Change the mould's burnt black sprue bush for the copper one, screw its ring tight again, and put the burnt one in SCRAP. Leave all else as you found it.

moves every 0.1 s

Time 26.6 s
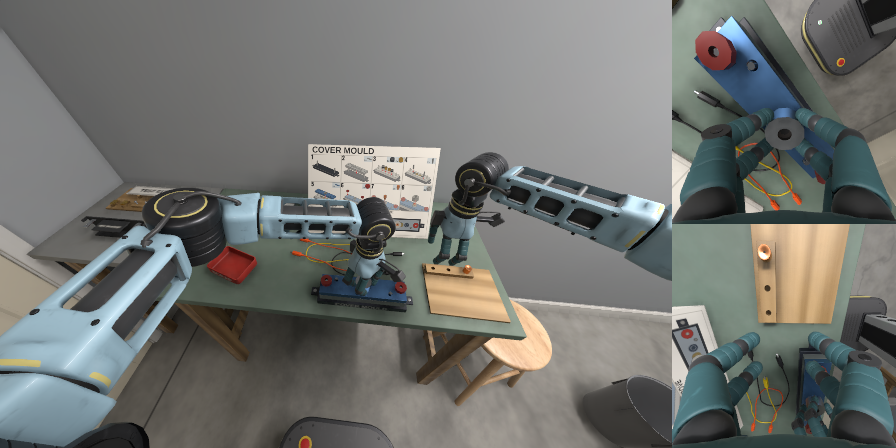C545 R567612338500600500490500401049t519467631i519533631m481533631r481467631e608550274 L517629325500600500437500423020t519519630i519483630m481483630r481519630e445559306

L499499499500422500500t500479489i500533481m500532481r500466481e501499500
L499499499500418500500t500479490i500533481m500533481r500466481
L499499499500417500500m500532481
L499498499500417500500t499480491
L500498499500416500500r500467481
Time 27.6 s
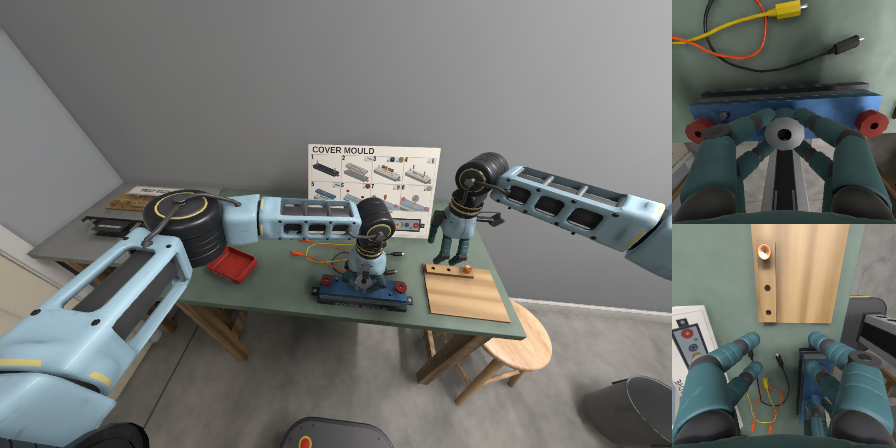C545 R567612338500600500490500401049t519467631i519533631m481533631r481467631e608550274 L517629325499600500598500482018t520518629i519483630m481484629r481517630e445560306

L500498499500416500500
L500498500501417500500
L500498500501417500500
L500498500501417500500
L500498500501416500500
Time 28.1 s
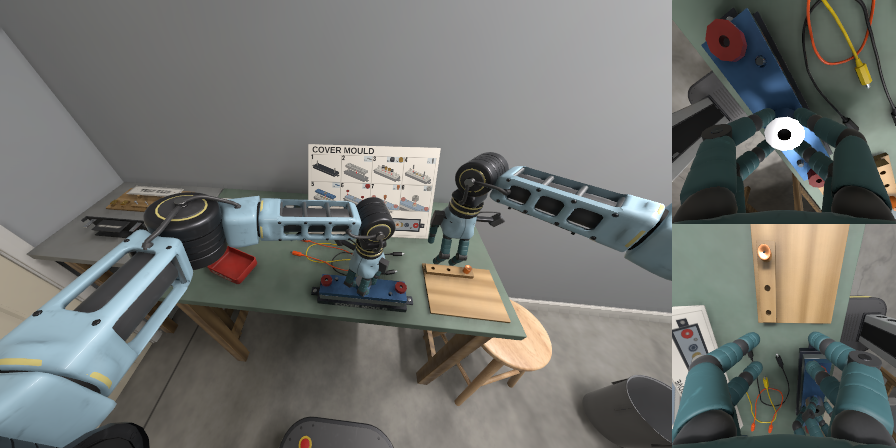C545 R567612338500600500490500401049t519467631i519533631m481533631r481467631e608550274 L517629325500600500551500586018t520518629i519483630m481484629r481517630e444561306

L499498500500416500500
L499498500500416500500
L499497500500416500500
L499497500500416500500
L499497500500416500500
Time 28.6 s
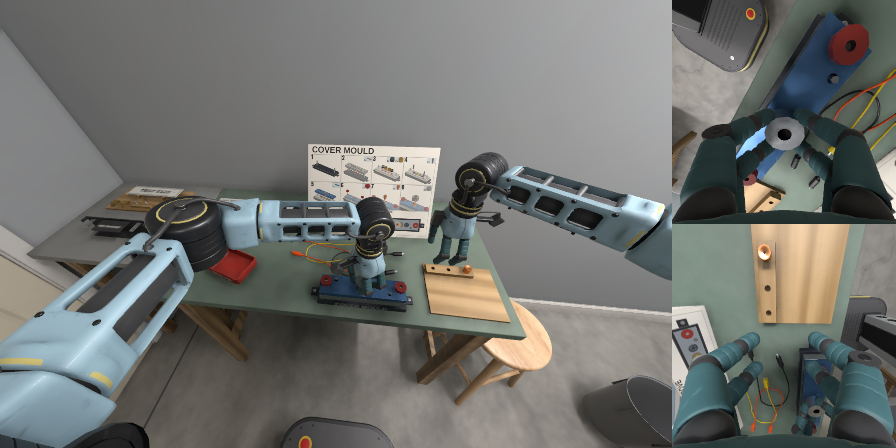C545 R567612338500600500490500401049t519467631i519533631m481533631r481467631e608550274 L517629325500600499445501584018t520518629i519483630m481484629r481517630e444563306

L499498500500416500500
L499498499500420501500
L499498499500441501500
L499498499500465500500i501533480m501532481r501467481
hold
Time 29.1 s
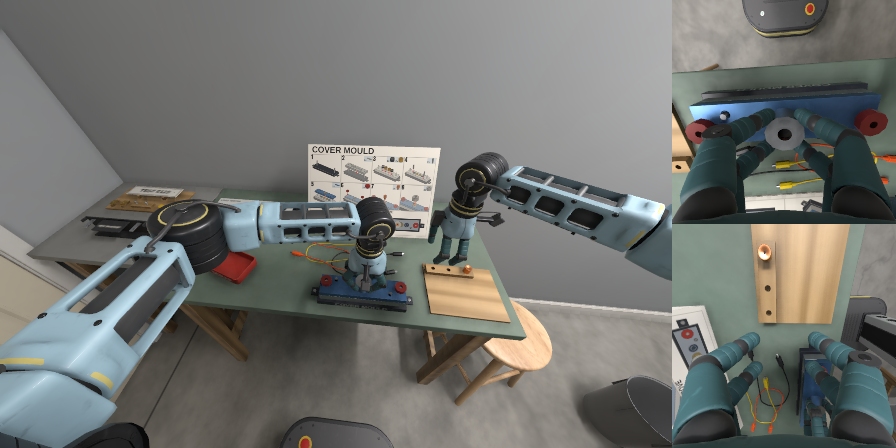C545 R567612338500600500490500401049t519467631i519533631m481533631r481467631e608550274 L518629325500600500401500516018t520518629i519483630m481484629r481517630e444564306

hold
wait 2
L499499499t499485494i501526487m501525487r501474487
L499500499500502500500t500495499i500509497m500509497r500491497
L499501499500505500500t500501500i500499500m500499500r500501500
L499501499500511500500t500503500i500497500m500497500r500503500
